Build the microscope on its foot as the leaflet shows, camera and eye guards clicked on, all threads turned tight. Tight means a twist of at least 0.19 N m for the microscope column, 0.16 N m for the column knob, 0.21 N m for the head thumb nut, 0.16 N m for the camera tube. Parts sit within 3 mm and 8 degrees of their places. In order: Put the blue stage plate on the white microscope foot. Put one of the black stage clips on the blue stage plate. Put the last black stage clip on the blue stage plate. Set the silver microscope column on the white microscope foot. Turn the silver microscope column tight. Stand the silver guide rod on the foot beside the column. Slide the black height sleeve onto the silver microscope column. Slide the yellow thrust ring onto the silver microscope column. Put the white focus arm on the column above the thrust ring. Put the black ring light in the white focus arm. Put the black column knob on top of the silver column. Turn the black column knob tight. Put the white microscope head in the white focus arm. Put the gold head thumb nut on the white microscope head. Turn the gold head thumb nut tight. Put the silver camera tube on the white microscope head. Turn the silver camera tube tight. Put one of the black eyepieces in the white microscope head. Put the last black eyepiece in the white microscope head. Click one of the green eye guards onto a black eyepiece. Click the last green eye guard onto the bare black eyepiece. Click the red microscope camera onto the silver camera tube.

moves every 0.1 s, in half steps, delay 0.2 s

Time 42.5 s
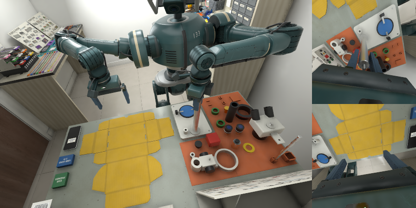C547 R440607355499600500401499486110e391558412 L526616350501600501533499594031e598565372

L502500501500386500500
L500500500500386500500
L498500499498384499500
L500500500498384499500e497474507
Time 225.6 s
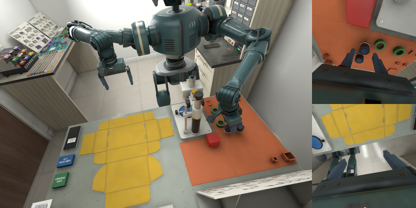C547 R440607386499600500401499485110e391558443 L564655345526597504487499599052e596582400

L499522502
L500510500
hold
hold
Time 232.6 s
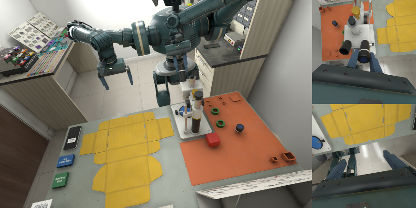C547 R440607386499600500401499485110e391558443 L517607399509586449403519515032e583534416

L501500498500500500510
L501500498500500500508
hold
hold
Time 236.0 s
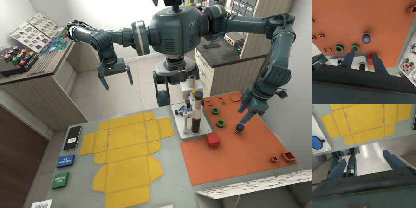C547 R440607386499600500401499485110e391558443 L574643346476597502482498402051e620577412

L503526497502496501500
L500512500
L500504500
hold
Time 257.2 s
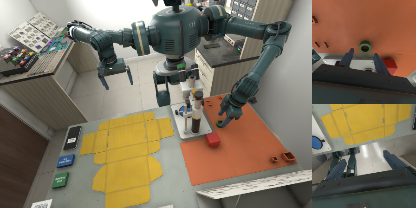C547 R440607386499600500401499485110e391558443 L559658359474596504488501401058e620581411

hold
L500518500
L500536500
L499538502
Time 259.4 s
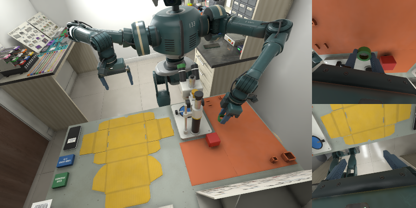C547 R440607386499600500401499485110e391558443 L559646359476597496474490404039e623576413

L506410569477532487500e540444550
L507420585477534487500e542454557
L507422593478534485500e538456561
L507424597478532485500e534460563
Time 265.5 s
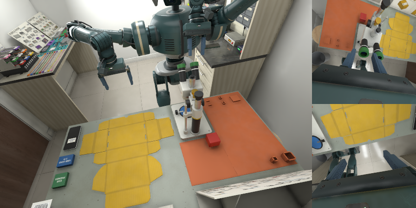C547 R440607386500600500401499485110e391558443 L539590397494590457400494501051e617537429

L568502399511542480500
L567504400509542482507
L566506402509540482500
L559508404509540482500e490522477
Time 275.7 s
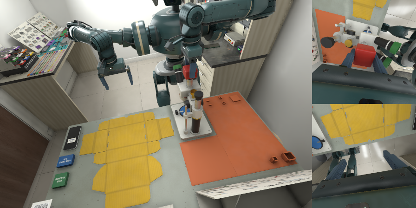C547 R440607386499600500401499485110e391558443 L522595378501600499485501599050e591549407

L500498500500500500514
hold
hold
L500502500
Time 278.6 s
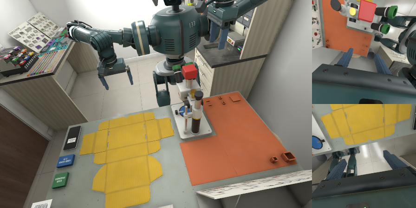C547 R440607386499600500401499485110e391558443 L549572387501600499484501599064e611538423

hold
hold
hold
hold
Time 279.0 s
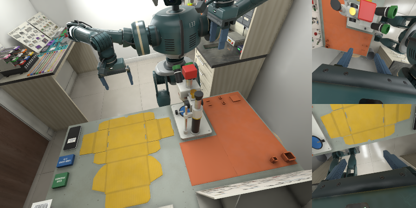C547 R440607386499600500401499485110e391558443 L549572387501600499484501599064e611538423

hold
hold
hold
hold
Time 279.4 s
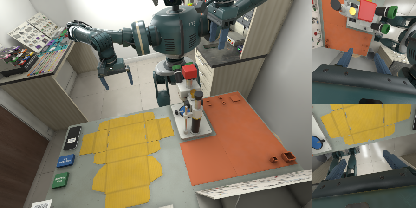C547 R440607386499600500401499485110e391558443 L549572387501600499484501599064e611538423

done
